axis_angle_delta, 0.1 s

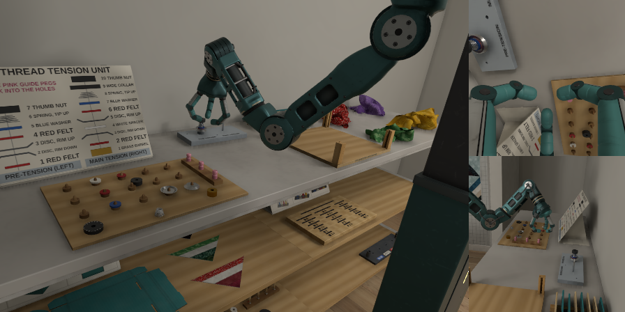R 565 119 125, 16 4 -99, -75 65 -10, 33, tips 0 -25 136, 21 12 137, -22 12 136. Base. Camera -267 725 431, 69 -62 -37, -63 -77 9

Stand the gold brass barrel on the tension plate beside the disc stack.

position: -4.9 2.9 0.0; rotation: 0.05 -0.18 0.98 5.4; gripper: 3.3; thumb: 0.0 0.1 -0.1; index: 0.0 0.0 -0.1; middle: 0.0 0.0 0.0
base: 0.0 0.0 0.0
